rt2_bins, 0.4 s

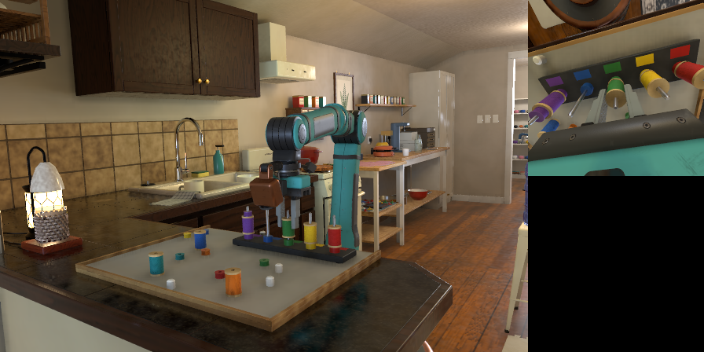R 412 257 86, 0 0 -100, -39 92 0, 30. Camera 1010 1173 337, -50 -86 -12, -86 51 -4

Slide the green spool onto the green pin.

0 128 128 127 128 129 128 208
